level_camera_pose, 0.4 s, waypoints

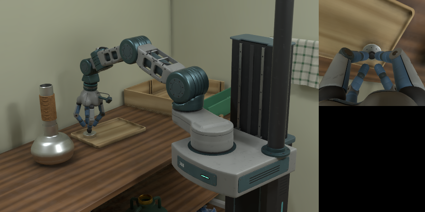R -326 744 1947, -12 99 6, -95 -9 -31, 26, tips 0 -23 157, 23 0 158, 0 22 157, -23 0 157. Base. Camera 813, -1 33 95, 100 2 0
R419686737488599506405491469026t500500500i500500500m500500500r500500500 B500500500

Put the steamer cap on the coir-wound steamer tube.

R418693737488599506405491469027
